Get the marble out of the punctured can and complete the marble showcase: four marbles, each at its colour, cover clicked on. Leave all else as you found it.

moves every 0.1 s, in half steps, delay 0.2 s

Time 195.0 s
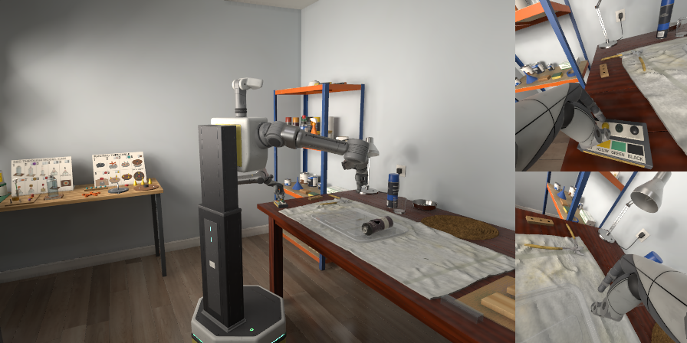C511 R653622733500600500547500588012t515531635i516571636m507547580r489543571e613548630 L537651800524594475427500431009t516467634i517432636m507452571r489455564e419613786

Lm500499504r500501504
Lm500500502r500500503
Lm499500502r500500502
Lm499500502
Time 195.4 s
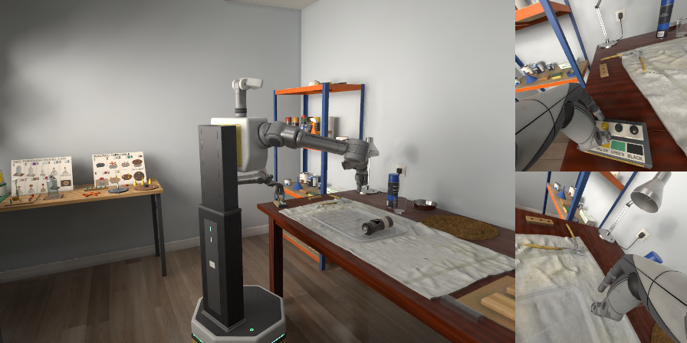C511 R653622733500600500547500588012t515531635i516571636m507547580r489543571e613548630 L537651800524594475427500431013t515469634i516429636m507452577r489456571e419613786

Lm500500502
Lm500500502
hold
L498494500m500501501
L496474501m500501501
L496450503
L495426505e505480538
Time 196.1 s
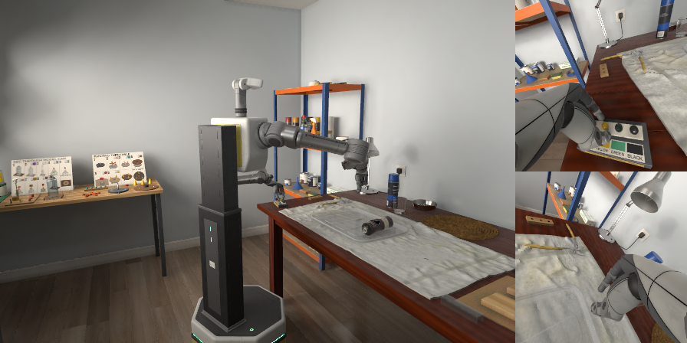C511 R653622733500600500547500588012t515531635i516571636m507547580r489543571e613548630 L537651800524594475427500431012t515469634i516429636m507453580r489457571e419612786

L491406508
L486400511500500500500
L480406514502498498500t500501500i500499499
L464426527507494493500t500502500
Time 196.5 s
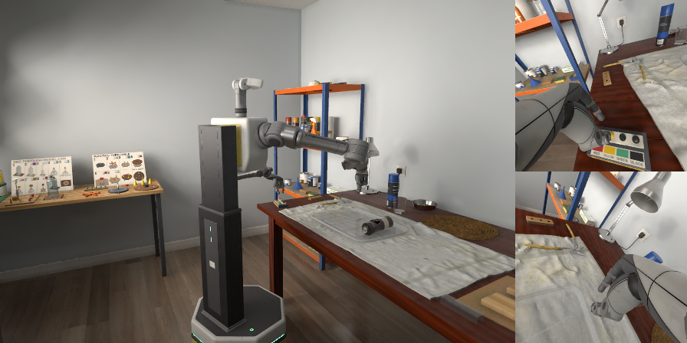C511 R653622733500600500547500588012t515531635i516571636m507547580r489543571e613548630 L536634801524594476428500431012t515469634i516429636m507453580r489457571e419608794

L447448541510488486500t500501500i500499500
L431468552513484481500t500503500i500496500
L422480560516480479500i500497500
L419486565518480478500t499504500i499495500
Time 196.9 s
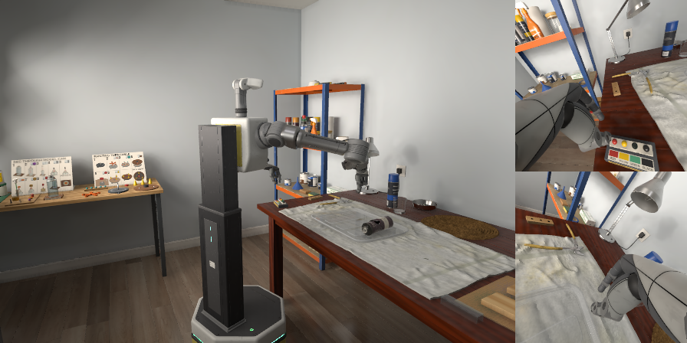C511 R653622733500600500547500588012t515531635i516571636m507547580r489543571e613548629 L529620808532593482432509427014t515471634i517428635m507453580r489457571e408605793

L419488565520478478500t500502500i500498500e416494433
L419488565520478476500t500504500i500496500e424496425
L417488565518478476500t500502500i500499500e439502416
L417488565518478476500t499504500i499496500
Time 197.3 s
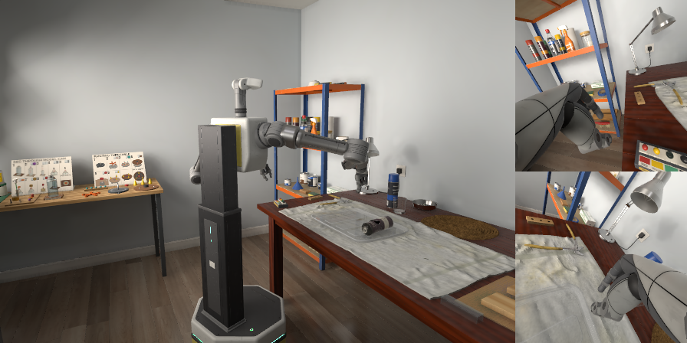C511 R652621733500600500547500588012t515531635i516571636m507547580r489543571e613548630 L513616822548588499447529420020t514474634i517424635m507453580r489457571e390603780

L419490565520478478500t500502500i500498500
L418490563520478478500t499504500i500495500
L424492559518480478500t499504500i500496500
L450496538511486486500
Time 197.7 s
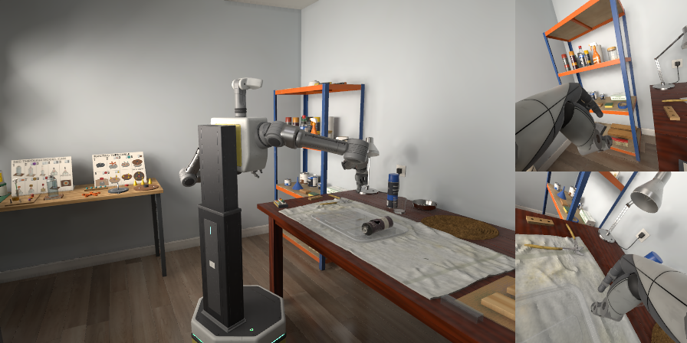C511 R652621733500600500547500588012t515531635i516571636m507547580r489543571e613548630 L497613837560578518465546419025t514478634i516420635m507453580r489457571e382605763

R498498500 L478500514
hold
hold
hold
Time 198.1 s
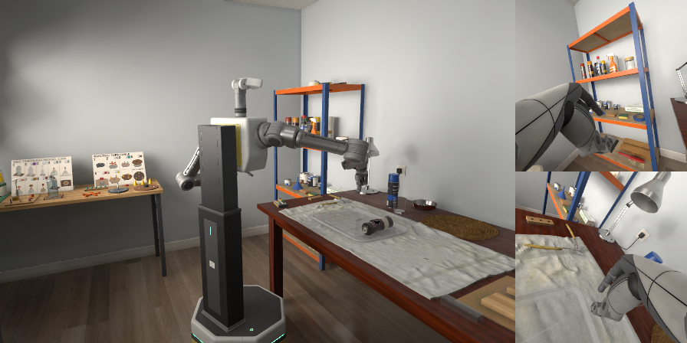C511 R652621733500600500547500588012t515531635i516571636m507547580r489543571e613548630 L489612844565571527475554420031t513482634i516416635m507453580r489457571e383607756

hold
Rt500499499i500502500m500500501
Rt498490501i500512502m499501512r500499505
Rt496476502i502526502m498511534r499501526
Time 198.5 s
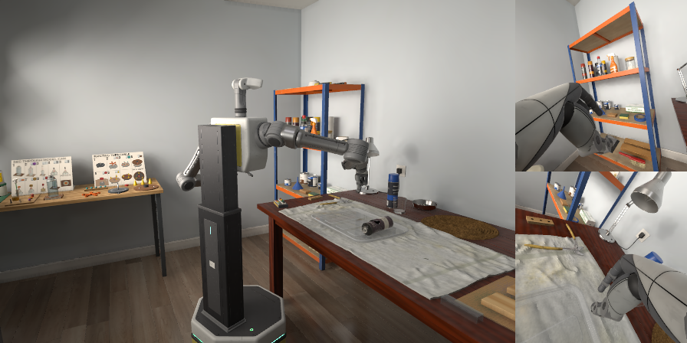C511 R652621733500600500547500588013t515531635i516571636m507547580r489543571e613548630 L489612844565571528475554420031t513482634i516416635m507453580r489457571e383607756

Rt495466500i506533500m498540549r498529553
Rt496471497i506526498m498561539r498559551
Ri506514497m501543518r501558528
Rt499493498m502525501r501539505
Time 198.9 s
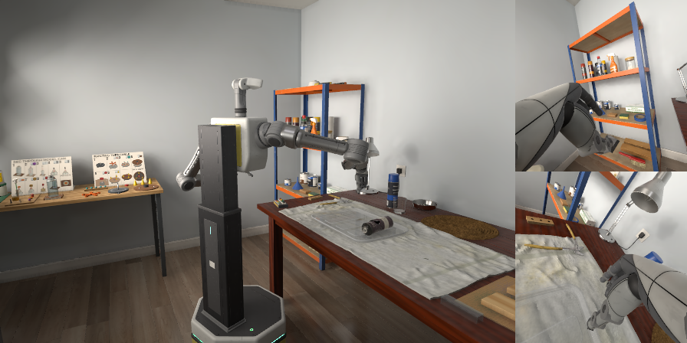C511 R652622733500600500547500588083t510497635i521606636m504586633r487572627e613548630 L489612844565571528475554420031t513482634i516416635m507453580r489457571e383607756

Rm502511499r501518499
hold
hold
B500498498
